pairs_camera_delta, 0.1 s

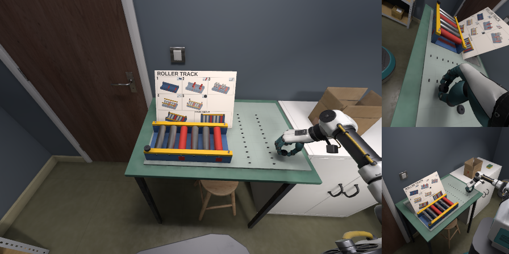R 416 112 713, 0 72 69, -88 -33 33, 20, tips 15 28 124, 24 63 126, 6 63 125, -9 40 59, -21 40 54. Base. Camera 654, 0 -71 -71

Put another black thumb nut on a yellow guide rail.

position x=-52 y=-12 z=-7 rotation rx=-1.1 ry=-4.2 rz=-4.5 grip=-15 thumb thumb_x=+1 thumb_y=+14 thumb_z=-4 index index_x=-1 index_y=-7 index_z=-2 middle middle_x=+0 middle_y=-7 middle_z=-2 ring ring_x=-1 ring_y=+0 ring_z=-2 little little_x=+0 little_y=+0 little_z=-1 | base forward=+0 left=+0 turn_left=+0.0
